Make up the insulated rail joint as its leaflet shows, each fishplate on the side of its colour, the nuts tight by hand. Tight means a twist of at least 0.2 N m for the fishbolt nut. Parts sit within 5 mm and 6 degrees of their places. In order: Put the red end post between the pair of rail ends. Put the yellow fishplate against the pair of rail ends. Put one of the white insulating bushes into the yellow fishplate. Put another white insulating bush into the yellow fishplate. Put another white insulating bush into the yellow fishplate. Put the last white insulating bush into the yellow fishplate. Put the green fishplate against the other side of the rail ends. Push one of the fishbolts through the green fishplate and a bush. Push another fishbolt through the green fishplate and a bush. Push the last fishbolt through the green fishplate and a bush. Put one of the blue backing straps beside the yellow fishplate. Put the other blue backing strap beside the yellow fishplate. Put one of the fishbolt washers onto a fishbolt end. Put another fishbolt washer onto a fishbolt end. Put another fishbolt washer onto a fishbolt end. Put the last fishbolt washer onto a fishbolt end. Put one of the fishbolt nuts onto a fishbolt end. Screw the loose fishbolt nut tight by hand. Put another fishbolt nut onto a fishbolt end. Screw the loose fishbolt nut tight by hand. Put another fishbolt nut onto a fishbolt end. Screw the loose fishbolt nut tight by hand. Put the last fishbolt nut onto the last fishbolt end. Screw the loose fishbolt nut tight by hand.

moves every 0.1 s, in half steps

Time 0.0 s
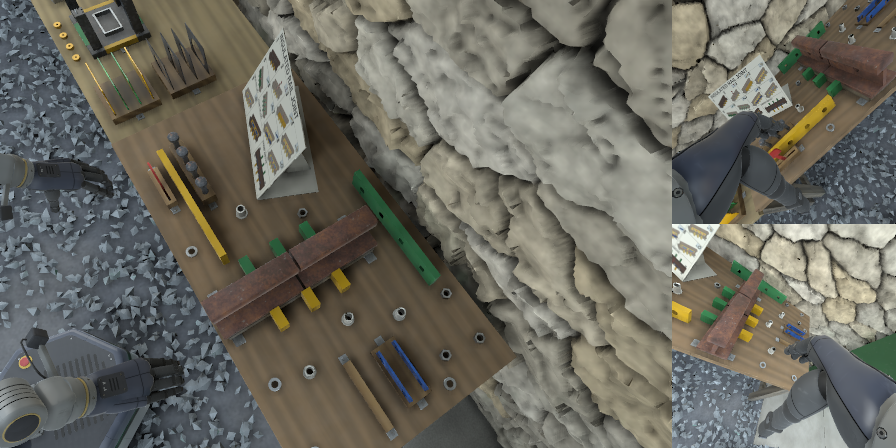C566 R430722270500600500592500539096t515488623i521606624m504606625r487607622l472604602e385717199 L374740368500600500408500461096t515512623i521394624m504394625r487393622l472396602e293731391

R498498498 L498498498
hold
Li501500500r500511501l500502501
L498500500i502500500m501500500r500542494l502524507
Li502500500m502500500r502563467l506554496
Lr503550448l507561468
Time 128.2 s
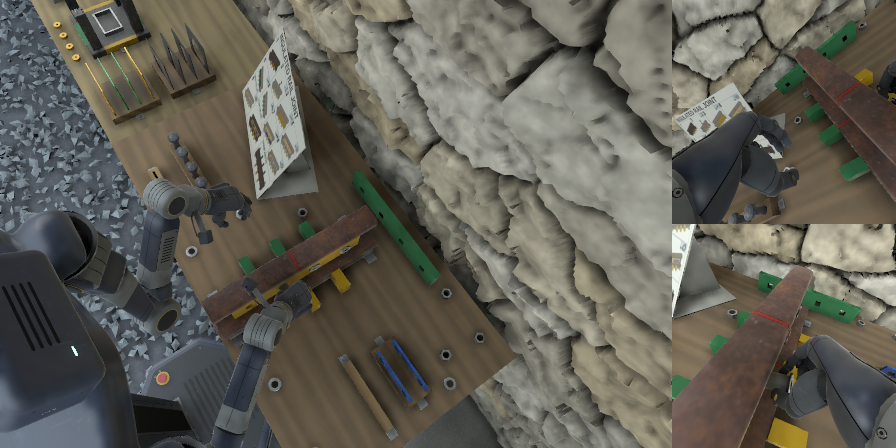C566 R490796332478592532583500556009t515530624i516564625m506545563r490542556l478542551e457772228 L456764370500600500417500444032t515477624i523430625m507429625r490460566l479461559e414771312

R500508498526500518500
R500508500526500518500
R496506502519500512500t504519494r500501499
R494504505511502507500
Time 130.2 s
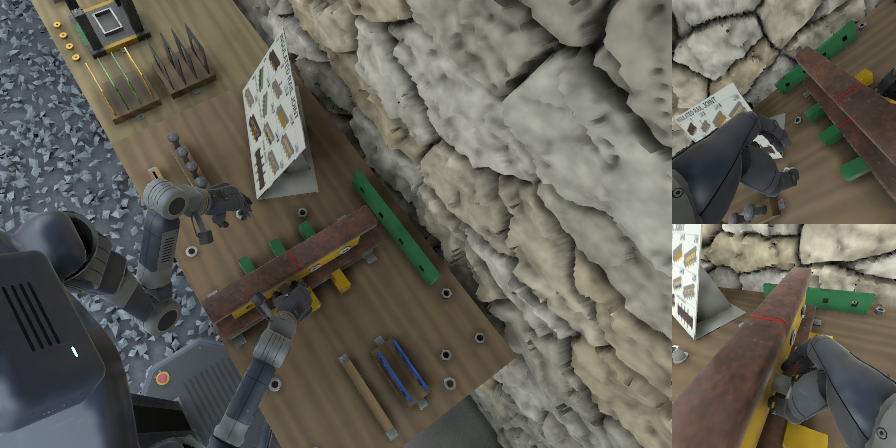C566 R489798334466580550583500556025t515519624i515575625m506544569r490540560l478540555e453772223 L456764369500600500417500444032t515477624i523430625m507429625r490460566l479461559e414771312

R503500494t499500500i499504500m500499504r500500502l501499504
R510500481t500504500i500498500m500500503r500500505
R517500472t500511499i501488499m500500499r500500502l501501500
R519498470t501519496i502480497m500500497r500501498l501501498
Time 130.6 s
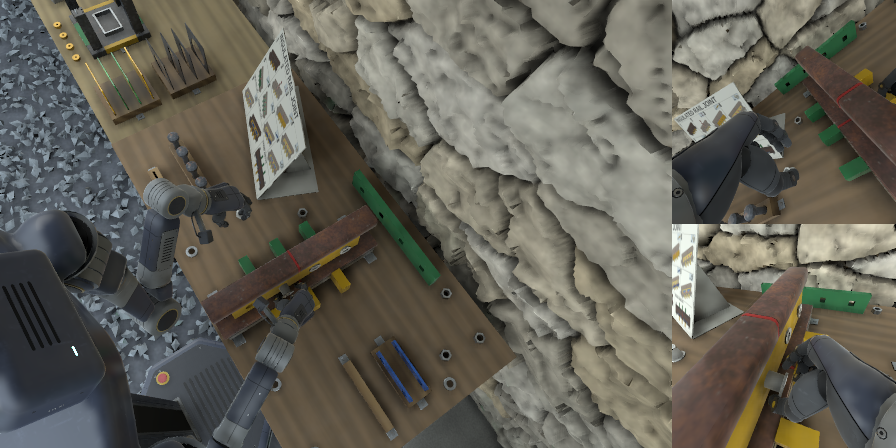C566 R490798332466580550582500557024t515521624i515578625m506543574r490540565l479539559e451771222 L456764370500600500417500444032t515477624i523430625m507429625r490460566l479461559e414771312

R514498477t500499500i500499500m500500501r500500501l500500501
Rt499491501
R502500498t499487502
Rt500494501
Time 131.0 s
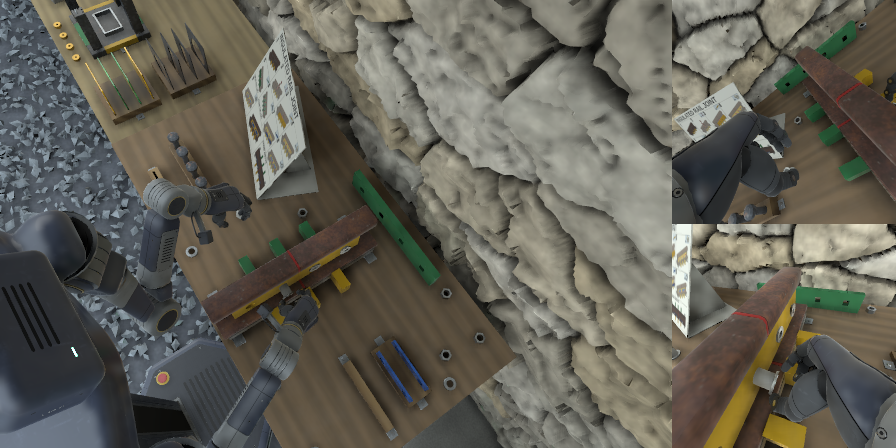C566 R493798328466580550583500556021t515522624i515573625m506543574r490540565l479539559e450771221 L456764369500600500417500444032t515477624i523430625m507429625r490460566l479461559e414771312

hold
Rt500511500i500492500
Rt500514500i500489501
Ri500489500
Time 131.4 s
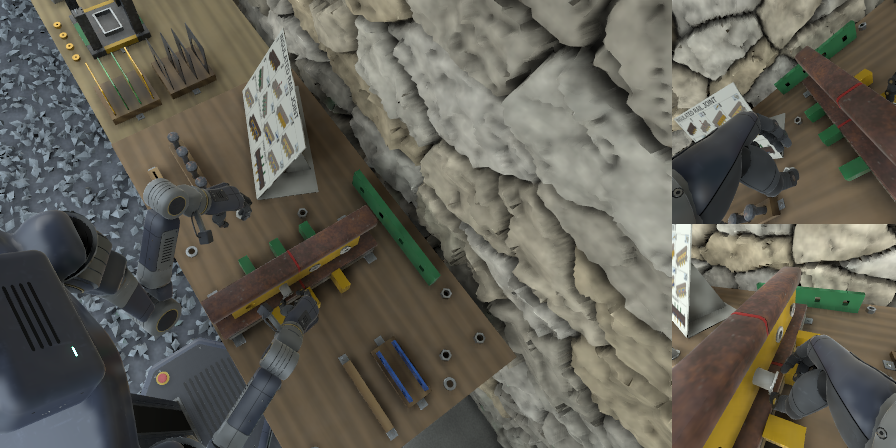C566 R493798328466580550583500556014t515527625i515568626m506544574r490540566l479539560e450771221 L456764369500600500417500444032t515477624i523430625m507429625r490460566l479461559e414771312

Rt500505500i500494500
Rt501502499i501495499
Rt501508497i501490497m500500498r500500498l500501498
Rt501509497i501490497m500500497r500500497l501500497
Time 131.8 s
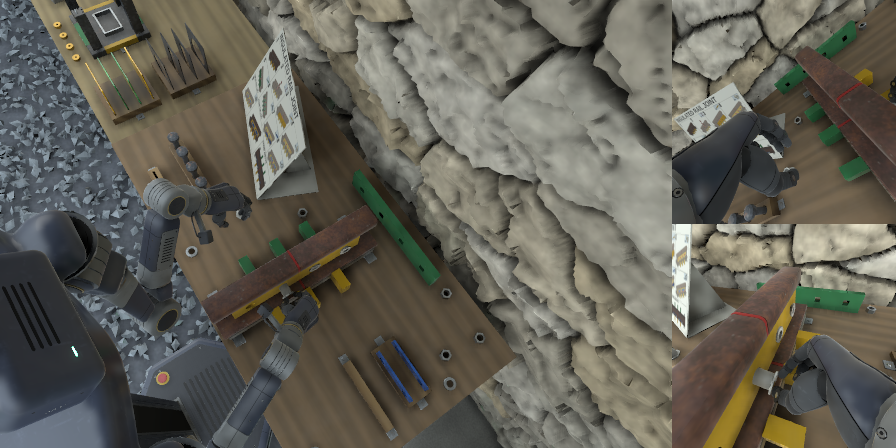C566 R493798328466580550583500556002t515534624i516559625m506544574r490540565l479539559e450771221 L456764370500600500417500444032t515477624i523430625m507429625r490460566l479461559e414771312

Ri501493498m500500497l501500497
R496498502t499495502i499506502m500500502r500500502l500500502
R491498511t499496502i499504502m500500502l500500502
R487498515t500494502i499507502
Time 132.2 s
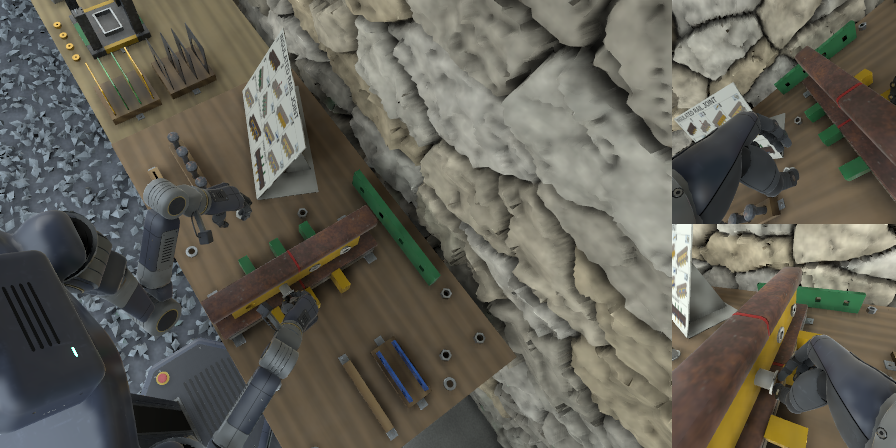C566 R492798329466580550583500556000t514536623i516557624m507543574r490540565l479539559e450771221 L456764369500600500417500444032t515477624i523430625m507429625r490460566l479461559e414771312

R482498520t501496501i499505501m500500501l500500501
R476498526t501496501i499505501
Rt502497501i499505501
R509504491498502498500i500502501 B500500500
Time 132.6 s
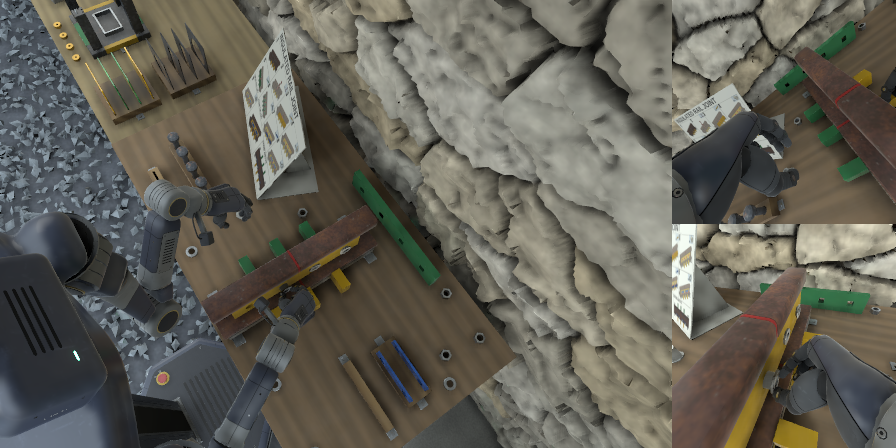C566 R491798332466580550583500556005t513532624i515562625m507544575r490540566l479539560e452771222 L456763369500600500417500444032t515477624i523430625m507429625r490460566l479461559e414771312

R511502485
Rt502500500i500499500
Rt500501500
R500498498
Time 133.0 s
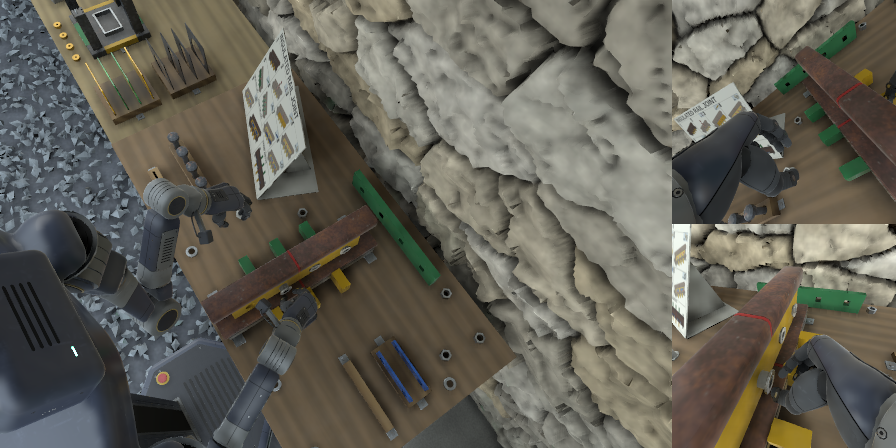C566 R492798330467580549583500555006t515532625i515562626m507544575r490540566l479539560e451771222 L456764369500600500417500444032t515477624i523430625m507429625r490460566l479461559e414771312

R496498504i500499500
R484496518502500500500
R476496526502498500500
R484498518502498500500
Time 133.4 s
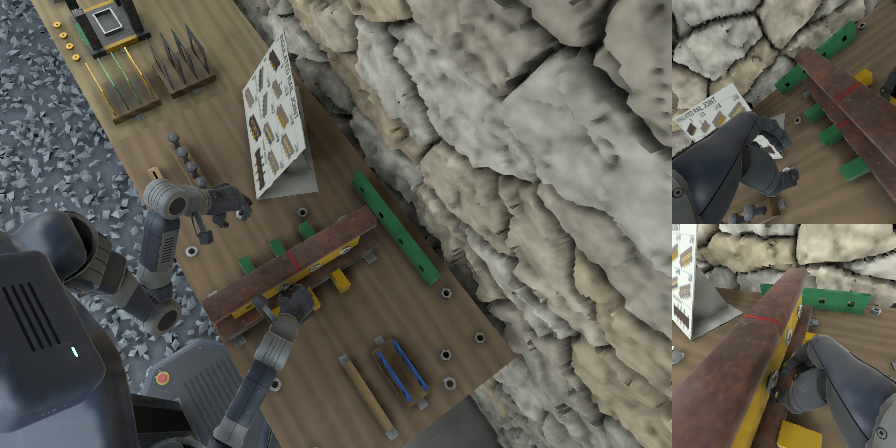C566 R490798334467580550583500556005t515532625i515561626m507544575r490540566l479539560e453772223 L456764369500600500417500444032t515477624i523430625m507429625r490460566l479461559e414771312

hold
hold
Rt501501499
R500498496
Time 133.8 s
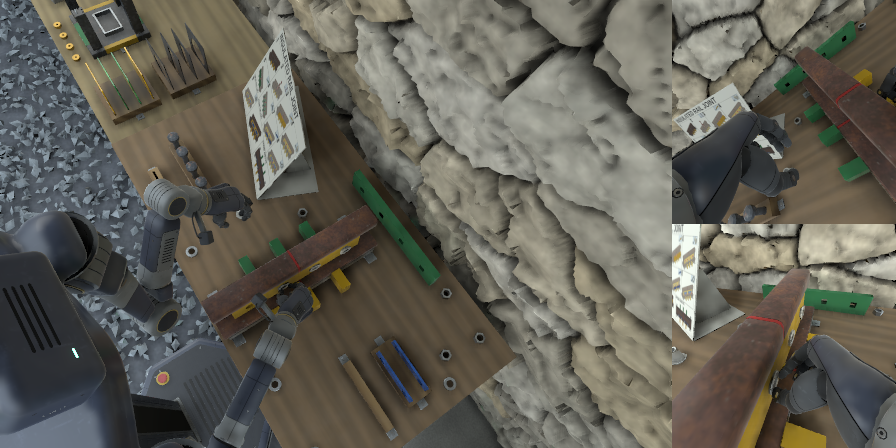C566 R489798334467580550583499556005t514532625i515561626m507544575r490540566l479539560e453772223 L456764369500600500417500444032t515477624i523430625m507429625r490460566l479461559e414771312

R510492481i500500499
R519478468t501502500
R521452466t501500500
R517430472
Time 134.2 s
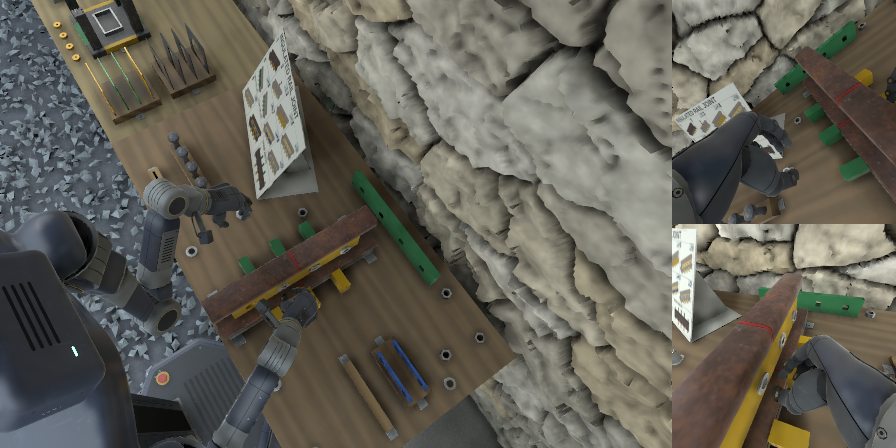C566 R493792329466580550583499556003t515533624i516560625m507544575r490540566l479539560e451771222 L456764369500600500417500444032t515477624i523430625m507429625r490460566l479461559e414771312

R509416485t500499500
R501410494i500500501
R500408498
R498414500
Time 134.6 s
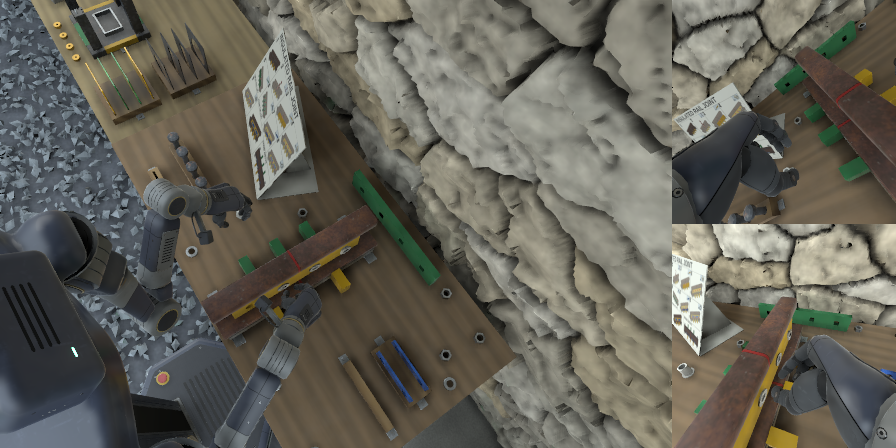C566 R494773327467580550583499556004t515533624i516561626m507544575r490540566l479539560e455772227 L456764369500600500417500444032t515477624i523430625m507429625r490460566l479461559e414771312

R498430500
R498452498
R498478498
R498494498
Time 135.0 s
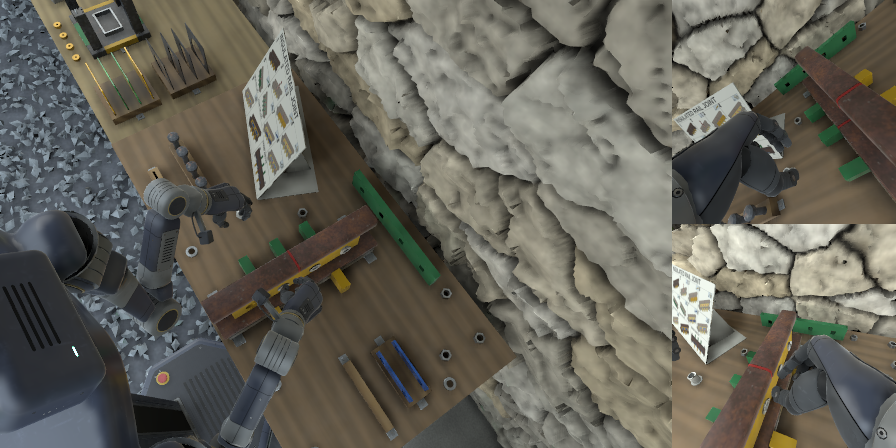C566 R494762327467580550583500556004t515533624i516561626m507544575r490540566l479539560e461772233 L456764369500600500417500444032t515477624i523430625m507429625r490460566l479461559e414771312

hold
hold
B499501500
B495507500
B488517500
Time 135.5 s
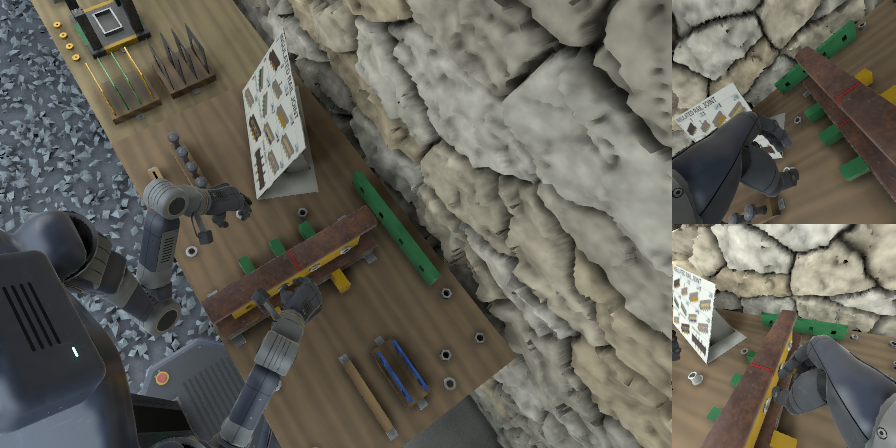C566 R493762327466579550583500556004t515533624i516561626m507544575r490540566l479539560e459772233 L455764370500600500417500444032t515477624i523430625m507429625r490460566l479461559e413771313

B480527500
B473536500
B468543500
B465548500
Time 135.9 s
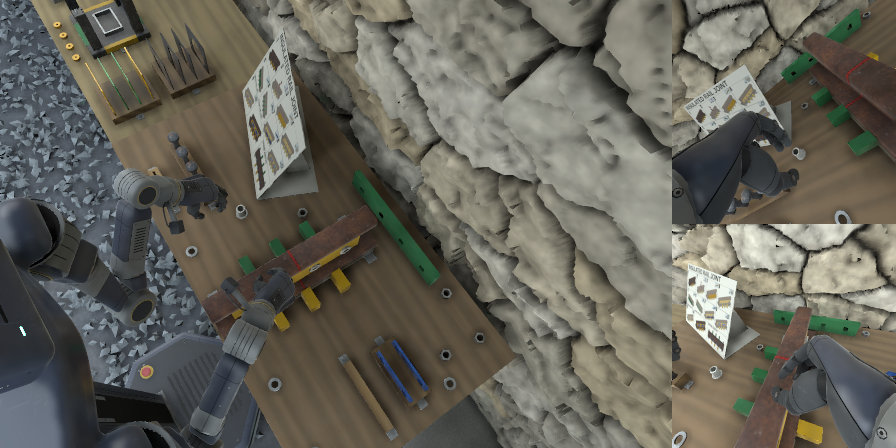C566 R478762332466579550583500556004t515533624i516561626m507544575r490540566l479539560e442772239 L440764375500600500417500444032t515477624i523430625m507429625r490460566l479461559e395771319

B463549500
B464549500
B466546500
B469541501
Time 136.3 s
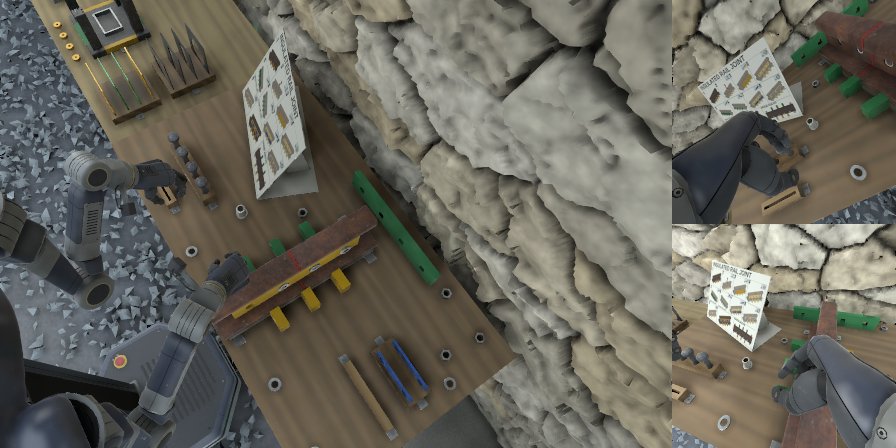C566 R452762342466580550583499556004t515533624i516561626m507544575r490540566l479539560e417772249 L414764384500600500417500444032t515477624i523430625m507429625r490460566l479461559e370771328

B474534501
B480527500
R506500495 B488517500
B495507500
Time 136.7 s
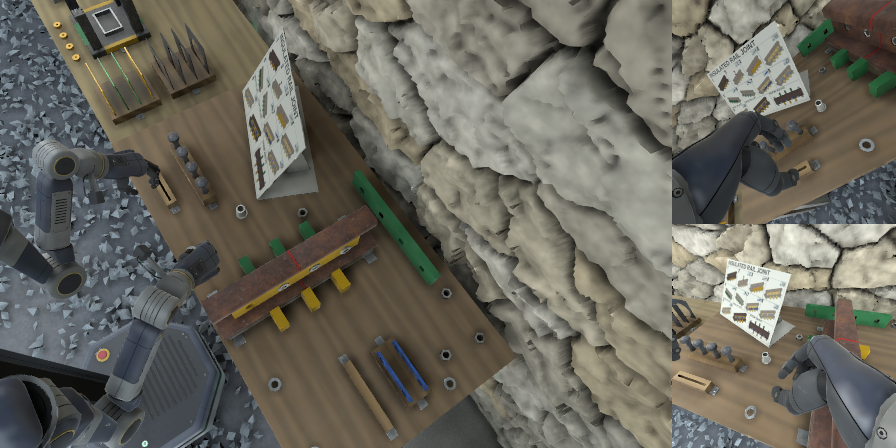C566 R434762348467580550583499556004t515533624i516561626m507544575r490540566l479539560e402772254 L396764390501600500417500444032t515477624i523430625m507429625r490460566l479461559e355771333

hold
hold
hold
hold
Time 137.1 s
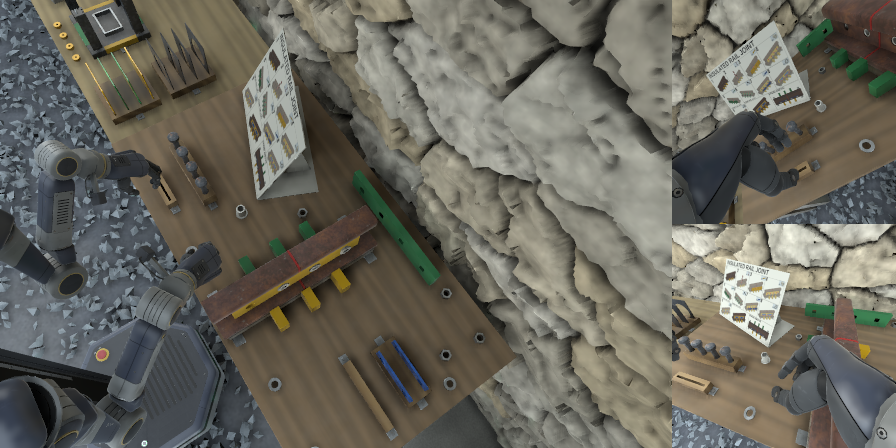C566 R436762348466579550583500556004t515533624i516561626m507544575r490540566l479539560e402772254 L398764390500600500417500444032t515477624i523430625m507429625r490460566l479461559e355771333

hold
hold
hold
hold
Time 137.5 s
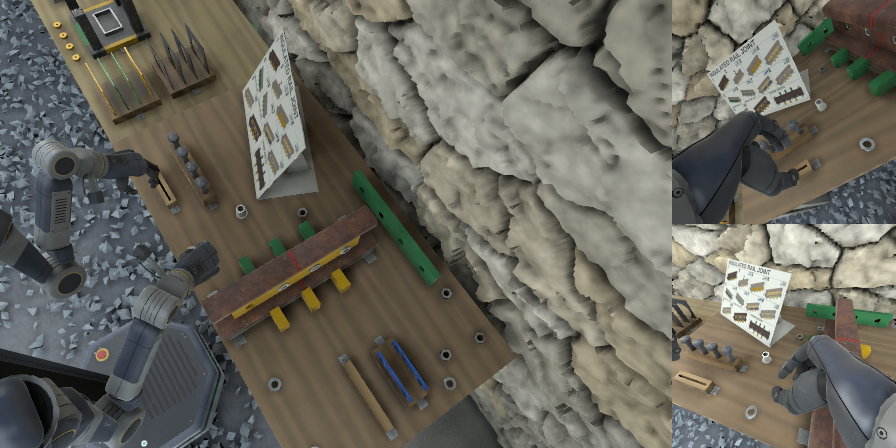C566 R435762348466580550583500556004t515533624i516561626m507544575r490540566l479539560e402772254 L397764390500600500417500444032t515477624i523430625m507429625r490460566l479461559e355771333

hold
R503512512500504500500t500496500i500504499
R509528529500508500500t500488500i500513499
R517546549502510500500t500487500i500514500
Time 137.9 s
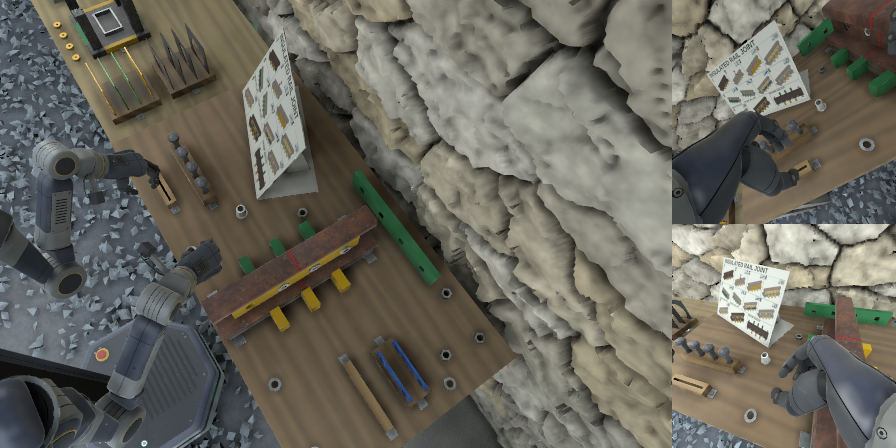C566 R436765351468580551584500554011t515528624i516565625m507544575r490540566l479539560e402772254 L397764390500600500417500444032t515477624i523430625m507429625r490460566l479461559e355771333

R522558560502514500500i499510500
R524564564502516502500
R524564564504516502500t500498500
R524562564504516500500
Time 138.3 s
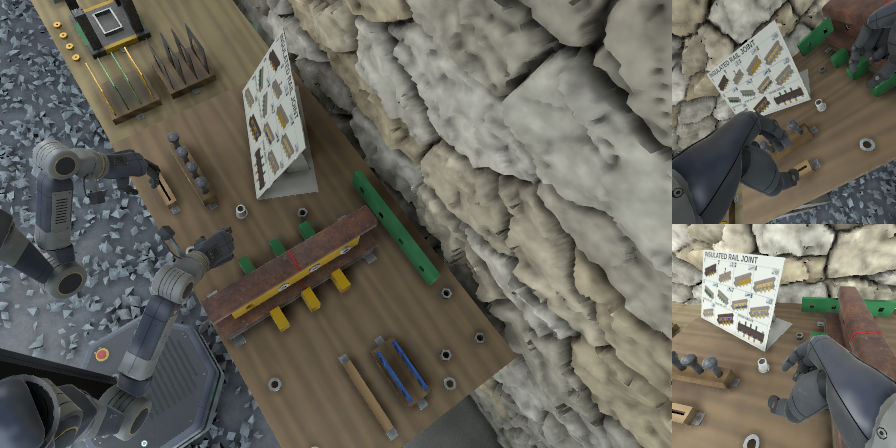C566 R442779366472578556590500544025t515519624i515575625m507544575r490540566l479539560e405772258 L397764390500600500417500444032t515477624i523430625m507429625r490460566l479461559e355771333

R525562566502516500500
R525564566502516500500
R525564566502516500500
R524562564502516500500
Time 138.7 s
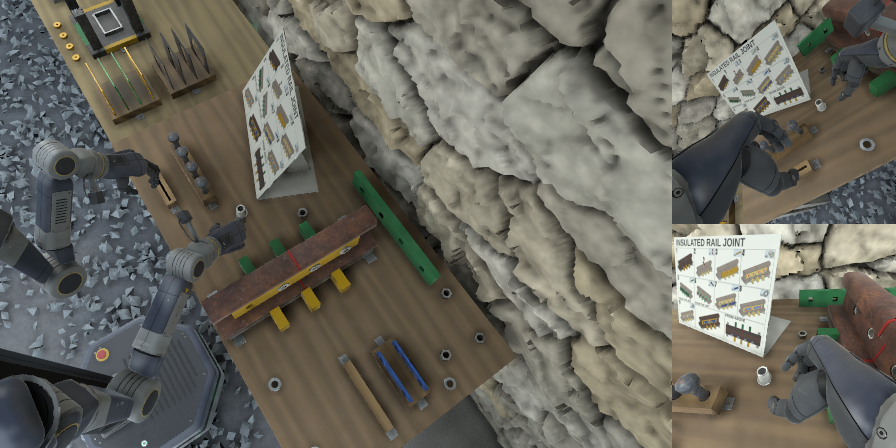C566 R448793381479578559594500534025t515518624i515575625m507544575r490540566l479539560e410770267 L397764390500600500417500444032t515477624i523430625m507429625r490460566l479461559e355771333

R524560562504516500500
R519548550504514500500
R512534535502510500500
R506516518
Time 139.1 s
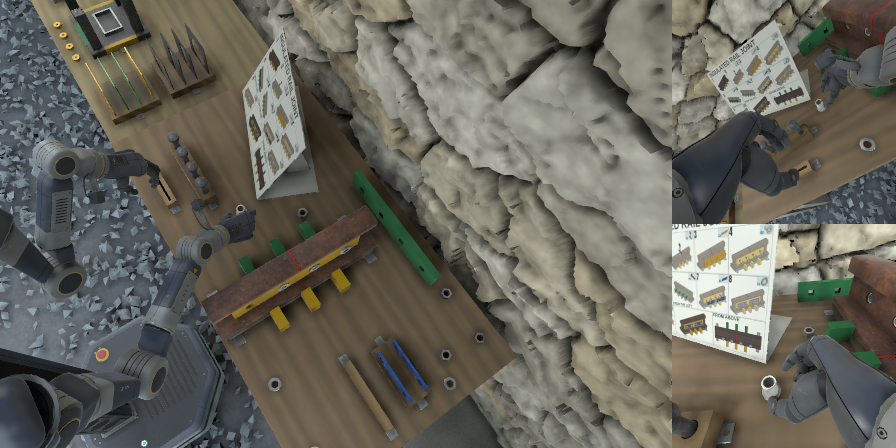C566 R453804392484577562597499525025t515518624i515575625m507544575r490540566l479539560e413767277 L397764390500600500417500444032t515477624i523430625m507429625r490460566l479461559e355771333

R502504504500502500500
hold
hold
R497516506t500504500i500497500
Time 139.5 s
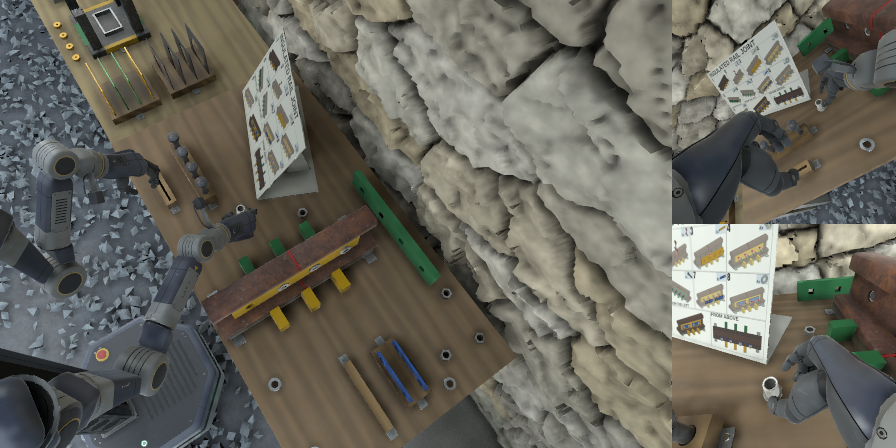C566 R453805393485577562597500524025t515519624i515575625m507544575r490540566l479539560e413766278 L397764390500600500417500444032t515477624i523430625m507429625r490460566l479461559e355771333

R494534519m500500499
R494540523t500510499i501491499m500500497r500500498l500500498
R496536520t500501500i500499500m499500500r499500500l501500500
R497522510t500508499i501492499m500500499r500500499l500500499
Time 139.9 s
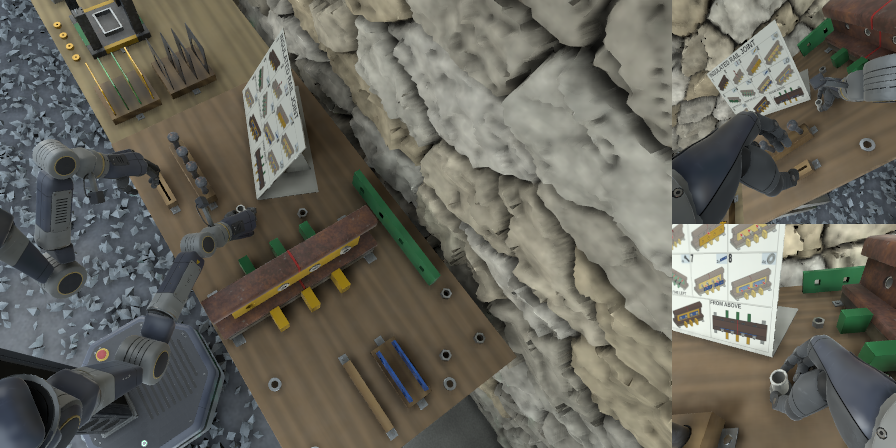C566 R452814398485577562597500524016t515525624i515570625m506543573r490540565l479539559e414764284 L397764390500600500417500444032t515477624i523430625m507429625r490460566l479461559e355771333

Rt500497501i500502501m500500502r500500501l500500501
Rm500500501
Ri499504501
R500498498
hold
Rt500507500i500494500
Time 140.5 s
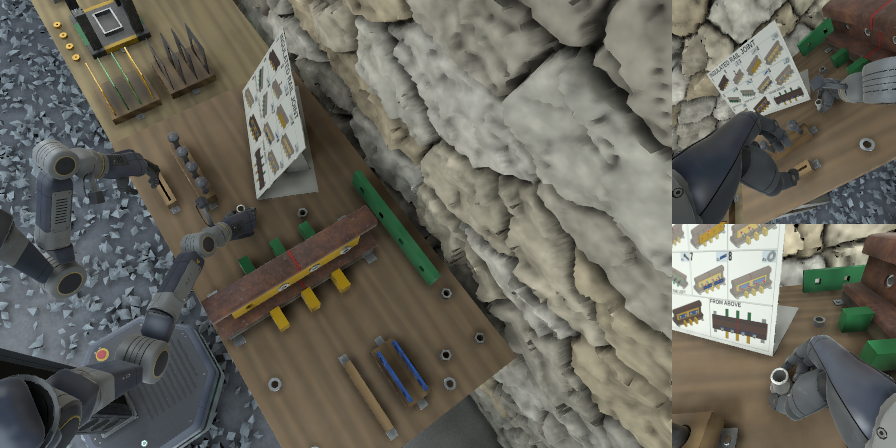C566 R452814398485577562597500524019t515523625i515571626m506543574r490540566l479539560e414763284 L397764390500600500417500444032t515477624i523430625m507429625r490460566l479461559e355771333

hold
Rt500507500i500494500
Rt500505500i500493500
Rt500504499i500494499
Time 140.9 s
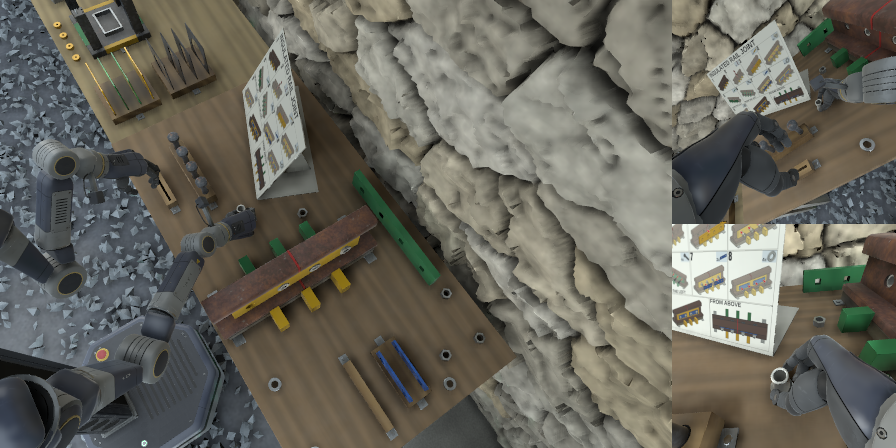C566 R452814398485577562597500524010t515529625i515566626m506543574r490540566l479539560e414763284 L397764390500600500417500444032t515477624i523430625m507429625r490460566l479461559e355771333

Rt501510496i502488496m500500497r500500498l500500498
Rt501517494i503483494r500500497l501500497
Rt502518494m500500497r500500497
Rt501519495i502484495m500500497r500500497l501501497
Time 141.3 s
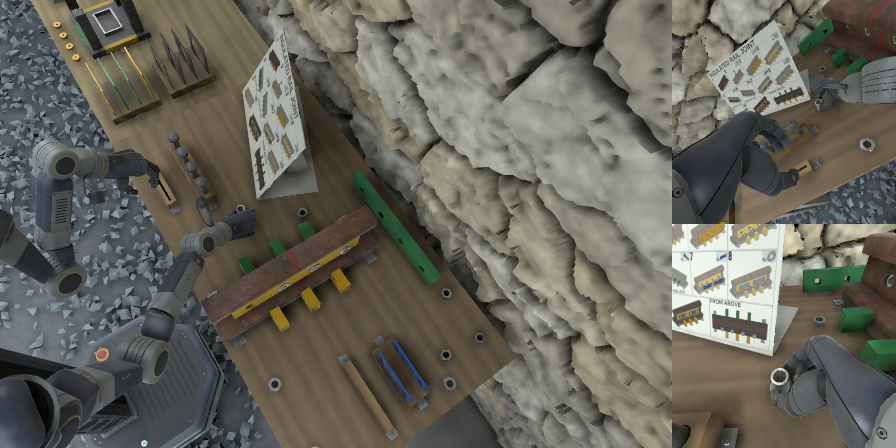C566 R452814398485577562597500524009t515529624i515563625m506544571r490540563l479539557e414763284 L397764390500600500417500444032t515477624i523430625m507429625r490460566l479461559e355771333

Rm500500497r500500497
Rm500500497r500500497l500500498
Ri503483494m500500497r500500497l500500498
hold
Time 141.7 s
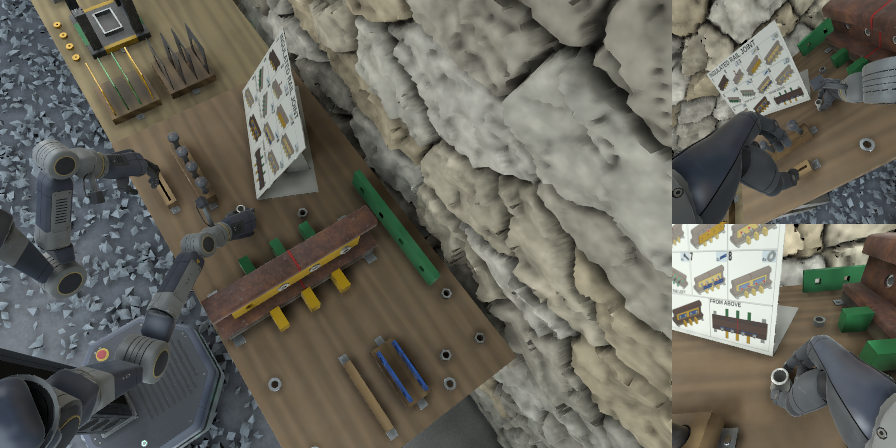C566 R452814398485577562597500524009t515530625i515564625m506544567r490540559l479540554e414763284 L397764390500600500417500444032t515477624i523430625m507429625r490460566l479461559e355771333

R500486498m500500497r500501497l500501498
R500466498
R501438494m500500497l500501498
R503414490m500501498r499501499
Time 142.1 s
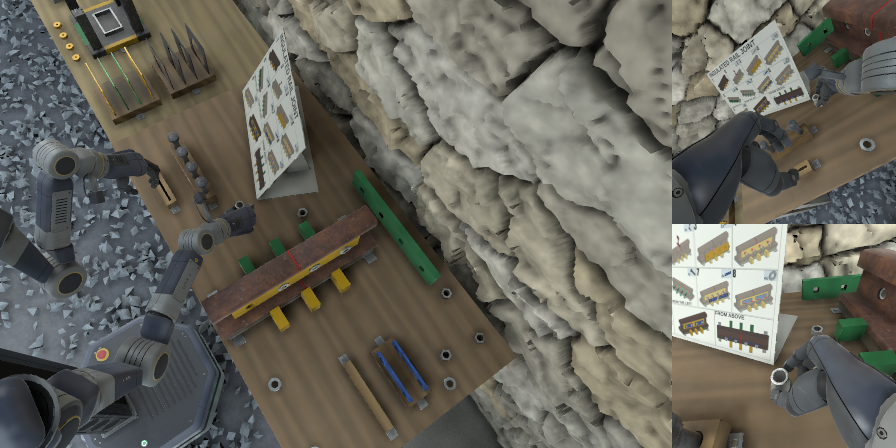C566 R453804397485577562597499524009t515529625i515564625m507544564r490541557l478541552e414764283 L397764390500600500417500444032t515477624i523430625m507429625r490460566l479461559e355771333

R503400488498500498500
R503396486
R506396481496500498500t502518494r500502499l500501499
R512400475494498499500
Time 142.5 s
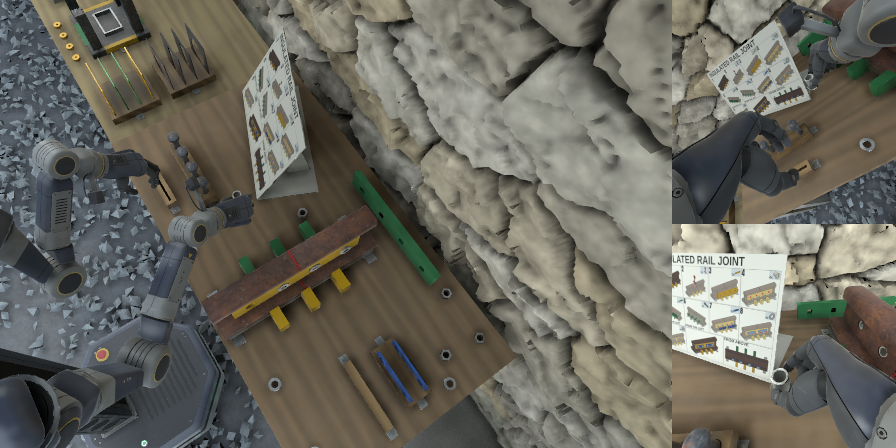C566 R454782394486579560597499524009t515530624i515564625m506545563r490543556l478542551e415764282 L397764390500600500417500444032t515477624i523430625m507429625r490460566l479461559e355771333

R516410462487498495500
R527424443479496490500
R535446426473496489500
R538472416469496487500
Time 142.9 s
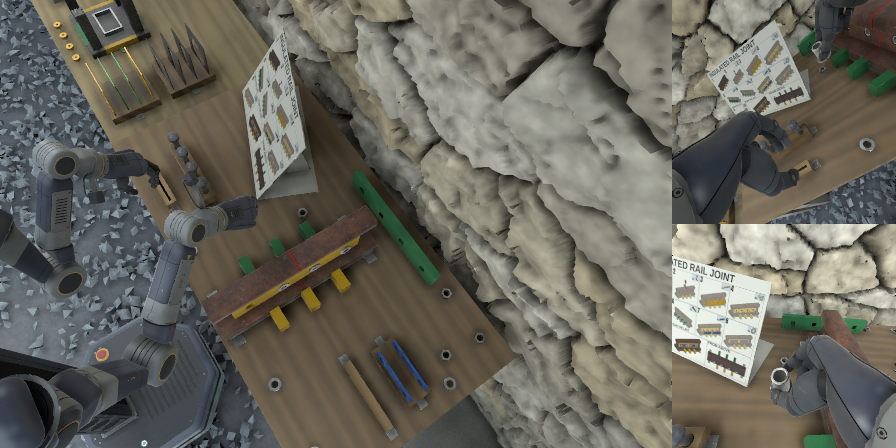C566 R460768380491588546596496527009t515530624i515564625m506545563r490543556l478542550e418763283 L397764390500600500417500444032t515477624i523430625m507429625r490460566l479461559e355771333

R539488410464494485500
R541496409462494484500
R541498409464494483500
R541500409464494483500
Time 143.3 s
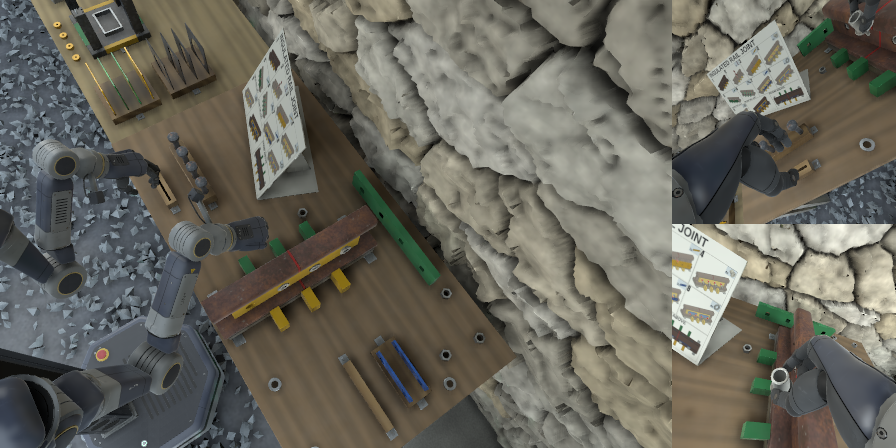C566 R470767359500598520594493533009t515530624i515564625m506545563r490543556l478542550e421763280 L397764390500600500417500444032t515477624i523430625m507429625r490460566l479461559e355771333

R541500409464496483500
R541498409464496485500
R539500410462496486500e516504476
R539500410462494484500
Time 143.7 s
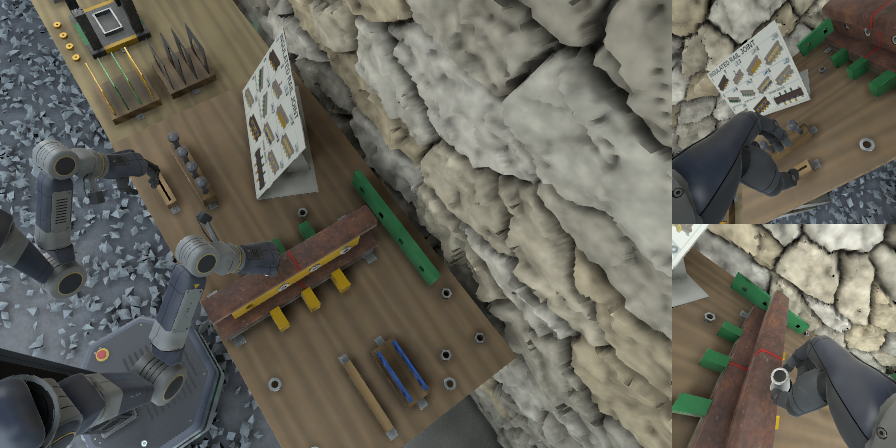C566 R479767338511599493592492538009t515530624i515564625m506545563r490543556l478542550e423765275 L397764390500600500417500444032t515477624i523430625m507429625r490460566l479461559e355771333

R539500412464494483500
R539500412464496485500
R539502410464496485500
R539502410464494483500
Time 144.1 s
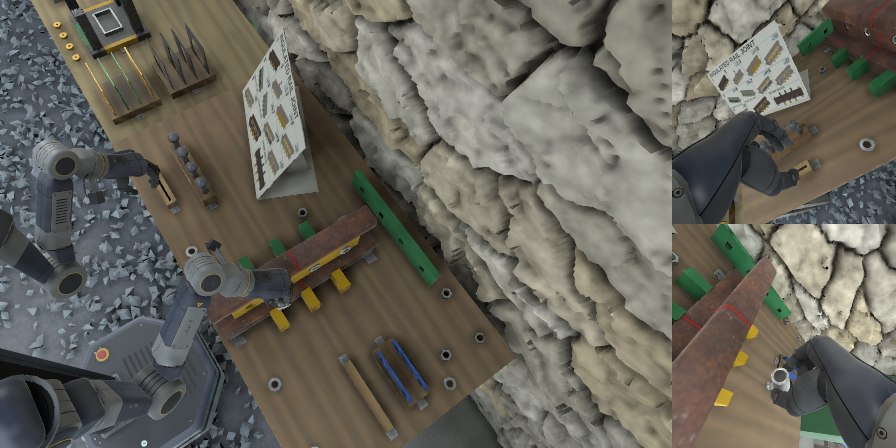C566 R489767317523592467590493544009t515530624i515564625m506545563r490543556l478542550e423767268 L397764390500600500417500444032t515477624i523430625m507429625r490460566l479461559e355771333

R539502412464494483500
R539502412466494483500
R539502410464496483500
R539502410464496483500
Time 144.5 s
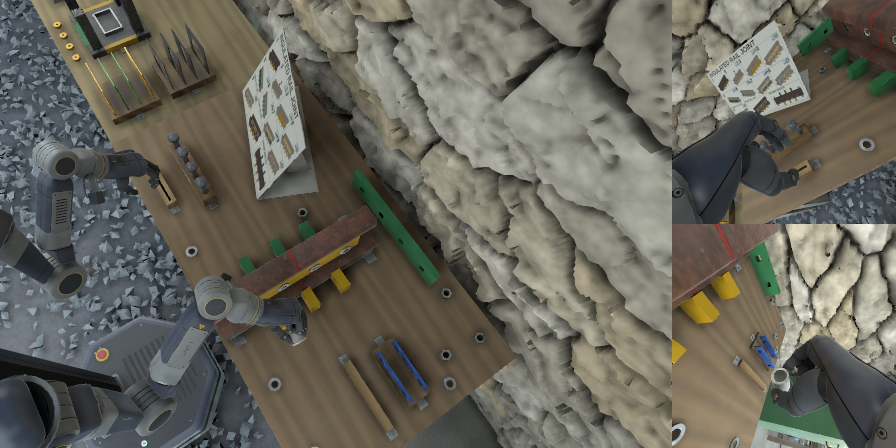C566 R498767297535576445587495549009t515530624i515564625m506545563r490543556l478542550e418769261 L397764390500600500417500444032t515477624i523430625m507429625r490460566l479461559e355771333

R537510412466494485500
R537524412466494485500
R534544420471496487500
R526568437477498488500
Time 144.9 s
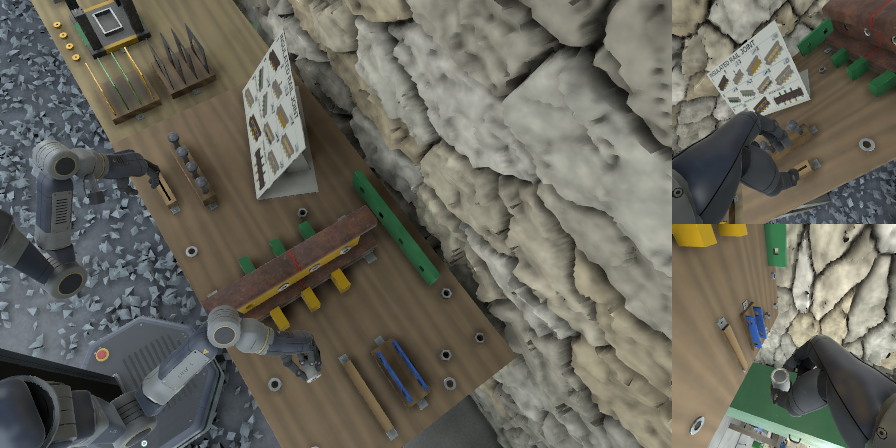C566 R507774278544557431585499553009t515530624i515564625m506545563r490543556l478542550e409772254 L397764390500600500417500444032t515477624i523430625m507429625r490460566l479461559e355771333

R518586456485498491500
R509596473491498495500
R506600483
R505602487
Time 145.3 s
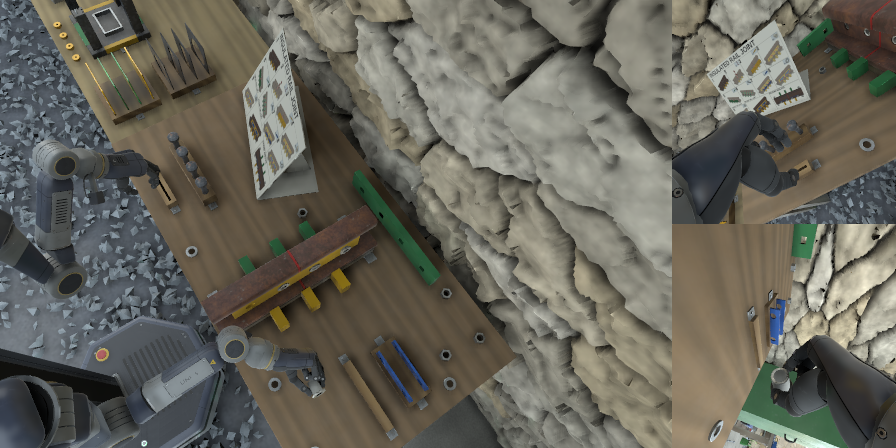C566 R509796272546552428584499554009t515530624i515564625m506545563r490543556l478542550e400772251 L397764390500600500417500444032t515477624i523430625m507429625r490460566l479461559e355771333

R503598490500500498500
R501594490498500498500
R501574492
R500540496
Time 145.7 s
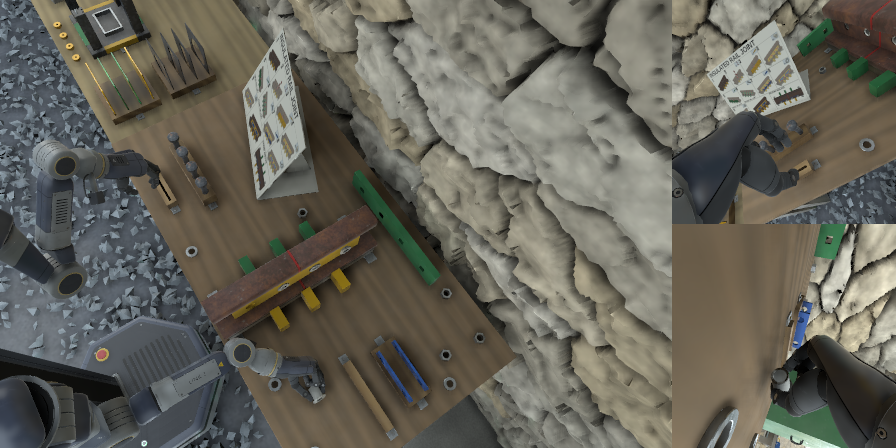C566 R510814270546551427584500554009t515530624i515564625m506545563r490543556l478542550e400772251 L397764390500600500417500444032t515477624i523430625m507429625r490460566l479461559e355771333

R500516498
hold
R498498500
hold
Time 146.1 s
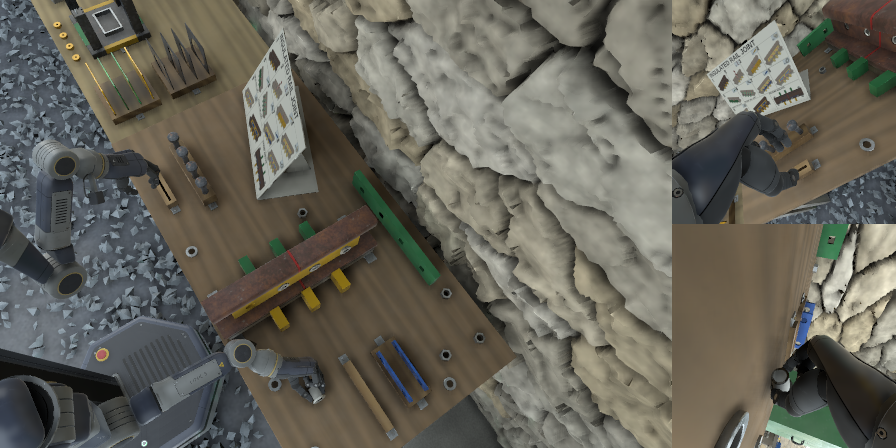C566 R510815270547551427584499554009t515530624i515564625m506545563r490543556l478542550e400772251 L397764390500600500417500444032t515477624i523430625m507429625r490460566l479461559e355771333

hold
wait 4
Rt501509498i501491498
Rt500501500i500499500
Rt500498500i500501500
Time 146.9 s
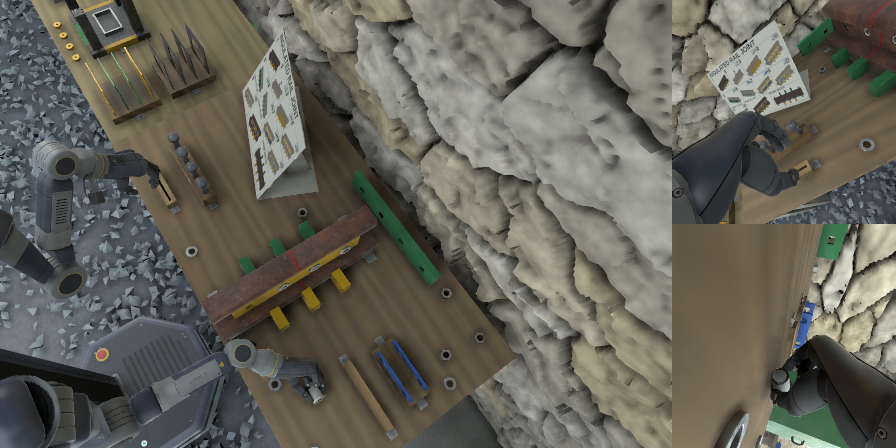C566 R510815271547551428584499554010t515529625i515565626m507545563r490543556l478542550e400772251 L397764390500600500417500444032t515477624i523430625m507429625r490460566l479461559e355771333

Rt500497500i500502500
R500498500t500497500i500503500
Rt500493500i500507500m500500502r500499502l500499501
Rt500494500m500500506r500496504l501498505
